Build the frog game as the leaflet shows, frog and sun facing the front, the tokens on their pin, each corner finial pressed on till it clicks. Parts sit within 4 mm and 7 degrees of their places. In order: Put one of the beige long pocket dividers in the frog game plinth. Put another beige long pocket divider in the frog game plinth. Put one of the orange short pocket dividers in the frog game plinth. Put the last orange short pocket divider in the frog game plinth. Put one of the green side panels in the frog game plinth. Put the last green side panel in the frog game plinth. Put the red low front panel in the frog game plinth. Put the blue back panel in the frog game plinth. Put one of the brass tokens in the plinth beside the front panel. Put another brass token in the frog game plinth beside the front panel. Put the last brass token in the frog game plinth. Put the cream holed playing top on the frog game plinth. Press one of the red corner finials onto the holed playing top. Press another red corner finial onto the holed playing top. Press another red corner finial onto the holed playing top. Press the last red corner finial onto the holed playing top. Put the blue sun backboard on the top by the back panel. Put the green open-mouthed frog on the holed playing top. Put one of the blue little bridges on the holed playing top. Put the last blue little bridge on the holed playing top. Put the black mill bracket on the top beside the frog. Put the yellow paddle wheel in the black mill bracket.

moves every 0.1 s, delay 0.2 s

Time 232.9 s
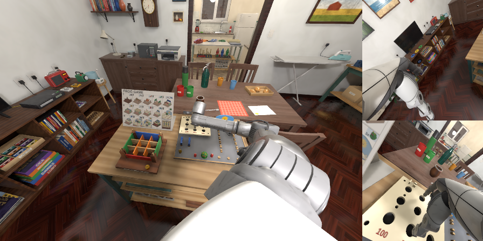C543 R528663425499600500514500599062t510497633i516604636m506547580r490544572e593605342 L376560214500600500585499447104t509510633i525388635m506387635r489387631e404535118 E458542

R501501499
R500500499
hold
hold
hold
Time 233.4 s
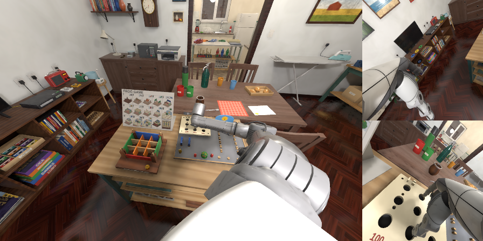C543 R529666426500600500516500599062t510497633i516604636m506547580r490544572e592607342 L376560214500600500585499447104t509510633i525388635m506387635r489387631e404535118 E458542

R500499499
R499499499
hold
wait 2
R501506499
R501513498e498504498
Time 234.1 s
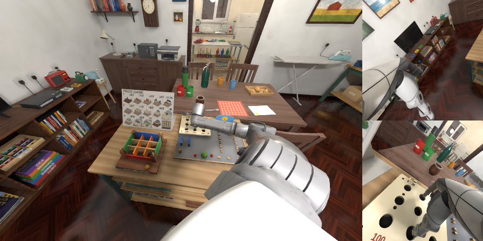C543 R528666426500600500516500599062t510497633i516604636m506547580r490544572e591607342 L376560214500600500585499447104t509510633i525388635m506387635r489387631e404535118 E458542

R501515498e497505498
R501512500e496506498
R500509499e496505499
R500506499
hold
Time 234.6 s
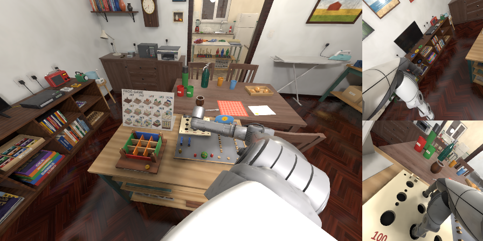C543 R528672426500600500516500599062t510497633i516604636m506547580r490544572e590609341 L376560214500600500585499447104t509510633i525388635m506387635r489387631e404535118 E458542

hold
hold
Rt501505500i500498499
Rt501508501i500494500
Rt502510501i500492500
Rt502511500i500490500
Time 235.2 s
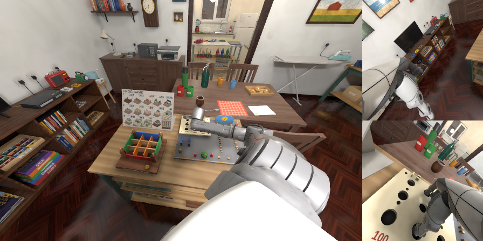C543 R528674426500600500516500599058t510500634i516602635m506547580r490544572e590610340 L376560214500600500585499447104t509510633i525388635m506387635r489387631e404535118 E458542

Rt500498500i500490500
Rt500507500i501492501m500500499r500500499
Rt501519500i501483501m500500496r500500497
Rt502530498i502477499
R501499499501500500500t501528498m500500497r500500497
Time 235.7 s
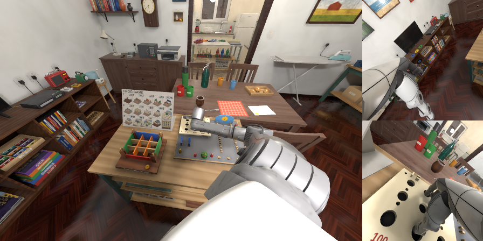C543 R528674426500600500516500599052t511503634i517595636m506547580r490544571e590610340 L376560214500600500585499447104t509510633i525388635m506387635r489387631e404535118 E458542

Rt501528498i501475498m500500497r500500497
Rt502527498m501500497r500500497
Rt502527498m501500497r500500497
Rt501527498m500500497r500500497
Rr499497501
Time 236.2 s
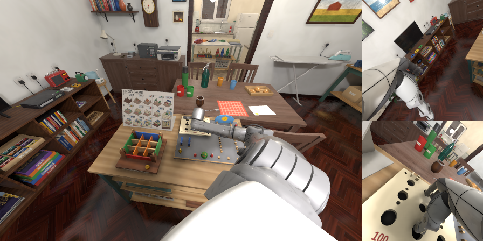C543 R528674426500600500516500599049t511506634i517595636m507547574r490544566e590610340 L376560214500600500585499447104t509510633i525388635m506387635r489387631e404535118 E458542

hold
hold
Rr500498502
hold
Rr500498502
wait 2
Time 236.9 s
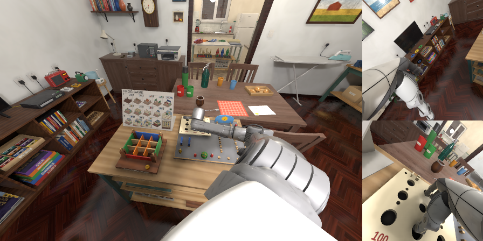C543 R528674426500600500516500599049t511505634i517595636m507547571r489539568e590610340 L376560214500600500585499447104t509510633i525388635m506387635r489387631e404535118 E458542

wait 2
R500495500
R500491500
R501485499
R501482499
R500484499
R500488499
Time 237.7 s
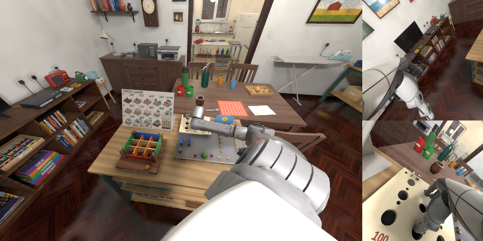C543 R529670426500600501516499599049t511506634i517595636m507547571r489538569e591609340 L376560214500600500585499447104t509510633i525388635m506387635r489387631e404535118 E458542

hold
hold
hold
R500488499
R500476499
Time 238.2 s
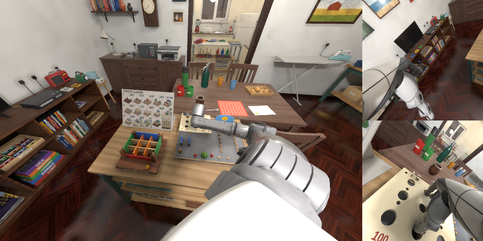C543 R528666426500600501516499599049t511506634i517595636m507547571r489538569e592607341 L376560214500600500585499447104t509510633i525388635m506387635r489387631e404535118 E458542

R499464498e506482508
R496455496e506478510
R491447494e503478512
R486443491499501500500e498478514
R480443487e492481516
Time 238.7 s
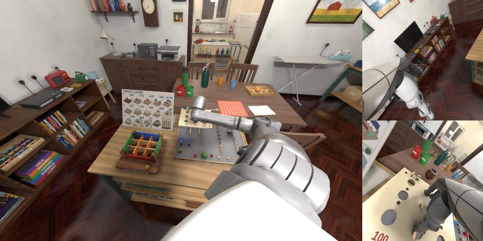C543 R527650425500600501516499599049t511506634i516595636m507547571r489538569e594601344 L376560214500600500585499447104t509510633i525388635m506387635r489387631e404535118 E458542

R474447483e487485517
R467455479e480491518
R461461476
R455471473
R451479471e460498521
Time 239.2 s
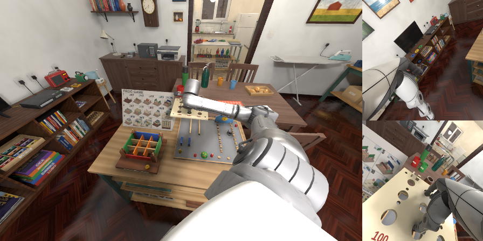C543 R513623416499600501517499599049t511506634i516595636m507547571r489538569e590592352 L376560214500600500585499447104t509510633i525388635m506387635r489387631e404535118 E458542

R449487469499501500500e463483524
R448495468e464475524
R449502469e462474522
R450507469499500500500e458475520
R451511469e455477517
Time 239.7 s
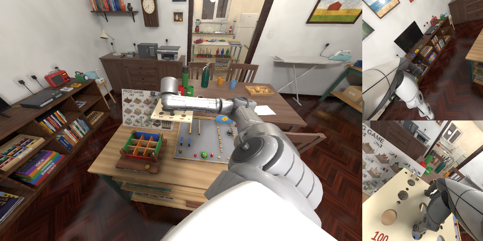C543 R487617400500600501518499598049t511506634i516595636m507547571r489538569e571587363 L376560214500600500585499447104t509510633i525388635m506387635r489387631e404535118 E458542

R451515470e453479514
R452520471499500501500e451479511
R455522473e449487506
R460523475e453492502
R465525477499500501500e458502498
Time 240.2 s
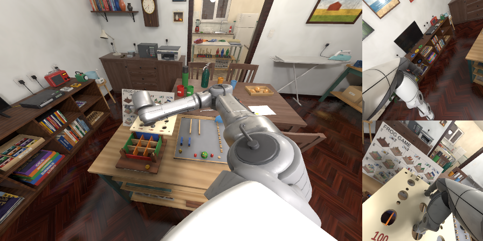C543 R460626384500600500519500598049t511506634i516595636m507547571r489538569e547575371 L376560214500600500585499447104t509510633i525388635m506387635r489387631e405535118 E458542

R471525481e465514494
R476524484e470519492
R482523488500500500500e477517492
R486522491e481516492
R491519494e488513494
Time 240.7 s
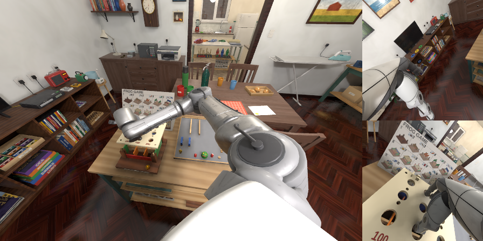C543 R443640373501600499519501598049t511505634i516595636m507547571r489538569e526578369 L376560214500600500585499447104t509510633i525388635m506387635r489387631e405535118 E458542

R495515496e494509496
R499509498e496506497
R501505499e498504498
Re499502499
hold
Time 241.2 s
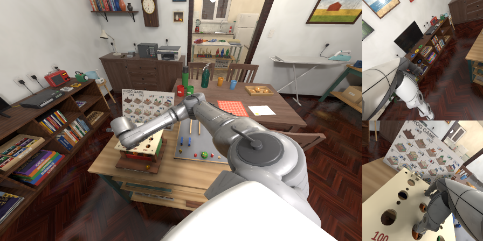C543 R439649371501600499519501598049t511506634i516595636m507547571r489538569e520584366 L376560214501600500585499447104t509510633i525388635m506387635r489387631e405535118 E458542

hold
hold
hold
R503499500
hold
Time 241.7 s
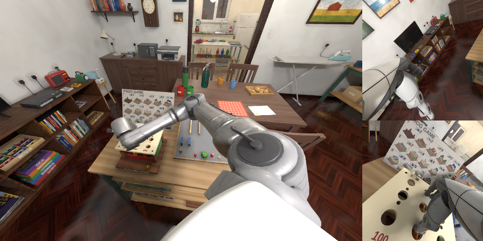C543 R439649371500600499519501598049t511506634i516595636m507547571r489538569e520585366 L376560214501600500585499447104t509510633i525388635m506387635r489387631e405535118 E458542

R502498500
hold
hold
R501501500
R501503500
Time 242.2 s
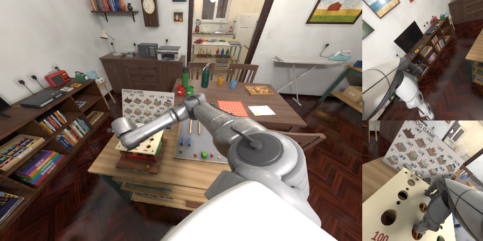C543 R439649371500600499519501598049t511506634i516595636m507547571r489538569e520585366 L376560214501600500585499447104t509510633i525388635m506387635r489387631e405535118 E458542

R501503500
R502501500
hold
hold
hold
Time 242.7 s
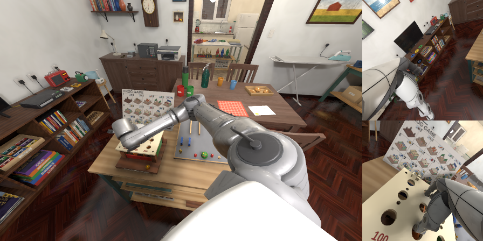C543 R440651371500600499519501598049t511506634i516595636m507547571r489538569e520586366 L376560214501600500585499447104t509510633i525388635m506387635r489387631e405535118 E458542

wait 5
R501501500
R501504500
R501504499
R501502499
R501501500
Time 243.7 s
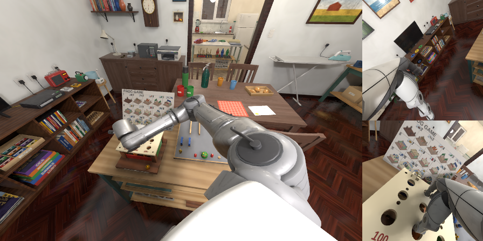C543 R439653371500600499519501598049t511505634i516595636m507547571r489538569e520586365 L376560214501600500585499447104t509510633i525388635m506387635r489387631e405535118 E458542

hold
hold
R501503499
R501506499
R501507500
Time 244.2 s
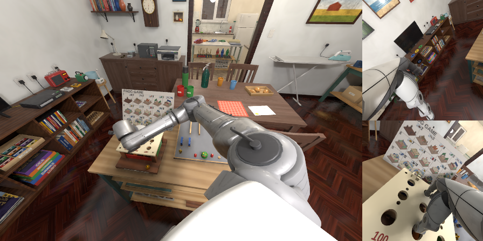C543 R439654371500600499519501598049t511505634i516595636m507547571r489538569e520587365 L376560214501600500585499447104t509510633i525388635m506387635r489387631e405535118 E458542

R501506500
R501504500
R501502500
hold
hold
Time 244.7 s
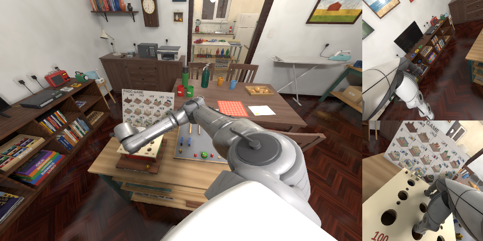C543 R439657371500600499519501598049t511505634i516595636m507547571r489538569e520589364 L376560214501600500585499447104t509510633i525388635m506387635r489387631e405535118 E458542

Rt503520499i501481499r501499502
Rt501507500i500494500r500500501
Rt500499500i500501500r500500499
hold
R502500500t500499500r500500499
Ri500500501e497497501
Rt499498500i500502500
R501499500t499496500i500504500
Ri500503500
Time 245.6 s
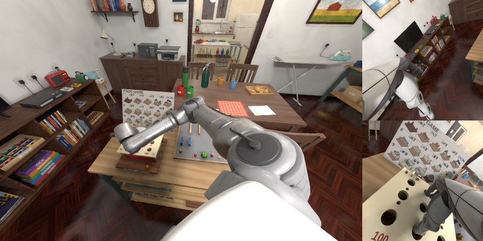C543 R439657371500600500519500598053t511503634i516598636m507547571r489538568e520589364 L376560214501600500585499447104t509510633i525388635m506387635r489387631e405535118 E458542

Ri500503500m500500504r500503502
Rt500499500m500500506r500504502
Ri500502499m500500507r500504502
hold
Rm500500503
